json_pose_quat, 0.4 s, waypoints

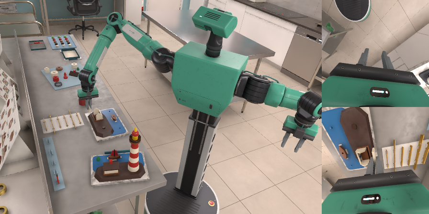R 256 -621 139, 1 0 -100, 82 -58 1, 5. L 306 450 411, 0 -2 -100, 1 100 -2, 40. Base. Camera 1270 295 1085, -76 -33 -56, -46 88 10
{"right": {"position": [0.256, -0.621, 0.139], "rotation": [0.002, 0.888, 0.459, 0.003], "gripper": 0.005}, "left": {"position": [0.306, 0.450, 0.411], "rotation": [0.002, -0.005, -1.000, 0.009], "gripper": 0.040}, "base": [0.000, 0.000, 0.000]}

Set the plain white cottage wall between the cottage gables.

{"right": {"position": [0.229, -0.621, 0.101], "rotation": [0.001, 0.888, 0.459, 0.002], "gripper": 0.000}}
